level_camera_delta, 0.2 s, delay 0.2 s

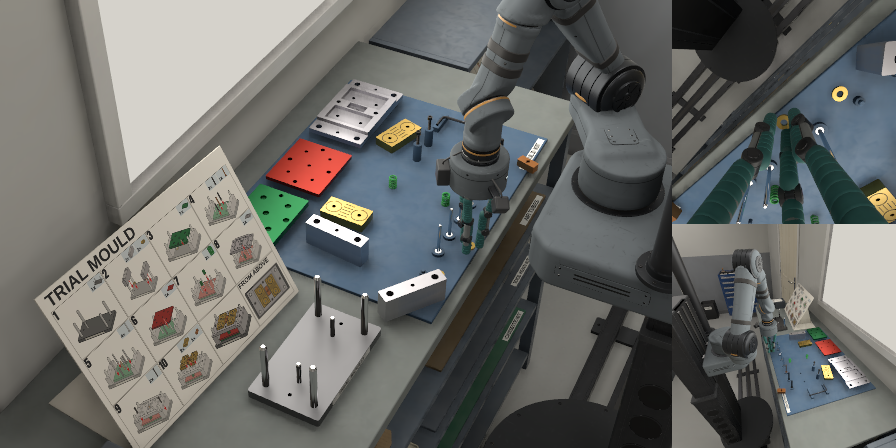R 235 1289 1375, 0 100 0, -47 0 -88, 18. Base. Camera 1331, 0 67 74, 100 1 0

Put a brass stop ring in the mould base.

R450451450500502500490
